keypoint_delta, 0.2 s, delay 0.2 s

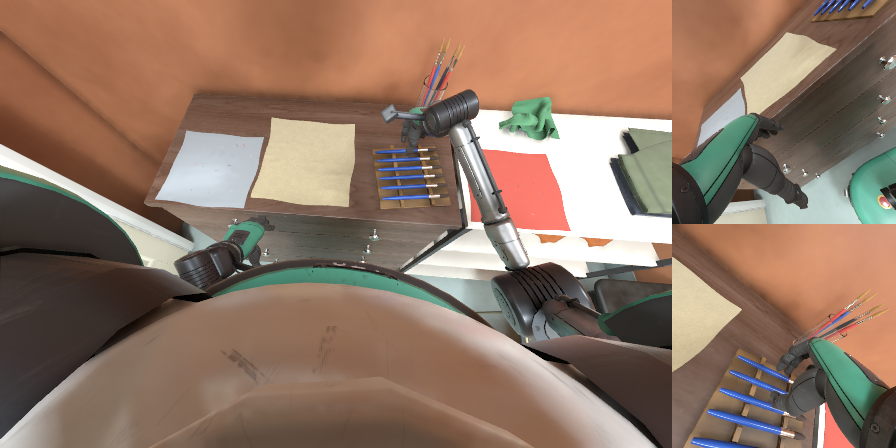R 192 479 430, 0 100 0, 8 0 100, 33, tips 15 21 124, 24 68 126, 6 70 125, -10 40 66, -21 39 60. L -186 552 162, 0 100 0, -15 0 -99, 96, tips 15 12 123, 21 -106 124, 4 -106 125, -13 -107 122, -28 -104 102. Base. Head 9 66. Camera 720, 0 92 38, 100 0 0

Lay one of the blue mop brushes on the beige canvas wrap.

R507506463500500511495500490t500506500i500495500m500497500r500500499l500500500 L500500500 E499500
